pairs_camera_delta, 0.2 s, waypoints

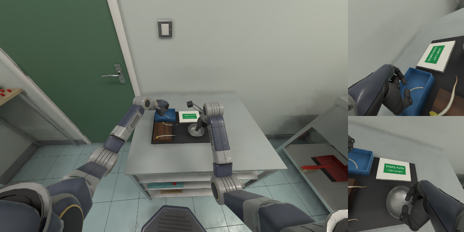R 138 74 688, -27 76 59, 43 -45 78, 4, tips 17 33 106, 19 60 108, 7 43 70, -10 41 62, -21 40 56. L -62 -22 796, 13 59 80, -52 73 -45, 4, tips 18 -33 107, 19 -60 107, 7 -44 66, -10 -41 58, -22 -41 53. Base. Camera 616, 0 -70 -72

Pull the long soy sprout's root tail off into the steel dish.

R: position x=+15 y=-11 z=-8 rotation rx=-4.1 ry=-3.5 rz=-3.6 grip=+1 thumb thumb_x=+0 thumb_y=+0 thumb_z=+0 index index_x=+0 index_y=+2 index_z=+0 middle middle_x=+0 middle_y=+0 middle_z=+4 ring ring_x=+0 ring_y=+0 ring_z=+2 little little_x=+0 little_y=+0 little_z=+2 | L: position x=+4 y=+28 z=-34 rotation rx=-3.6 ry=-3.8 rz=-7.5 grip=+1 thumb thumb_x=+0 thumb_y=+0 thumb_z=+0 index index_x=+0 index_y=-1 index_z=+0 middle middle_x=+0 middle_y=+0 middle_z=+6 ring ring_x=+0 ring_y=+1 ring_z=+4 little little_x=+1 little_y=+1 little_z=+5 | base forward=+0 left=+0 turn_left=+0.0
